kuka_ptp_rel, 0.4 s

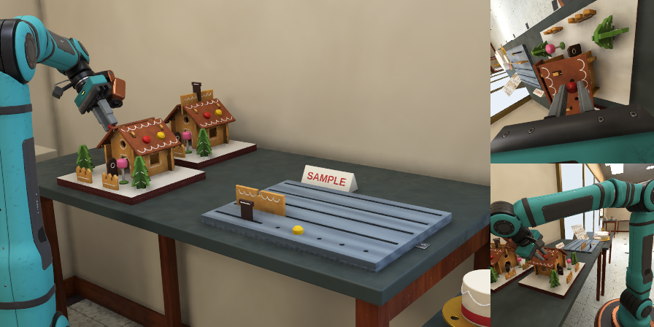R joints -57 1 101 -30 106 41, 429 363 139, 16 -62 -76, -19 74 -65, 20. Camera -232 -1210 474, 55 79 -27, 81 -58 -4

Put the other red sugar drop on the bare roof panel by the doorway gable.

PTP_REL {A1 0.57, A2 -0.38, A3 0.86, A4 0.58, A5 -1.16, A6 -0.15}
GRIP(19.4)
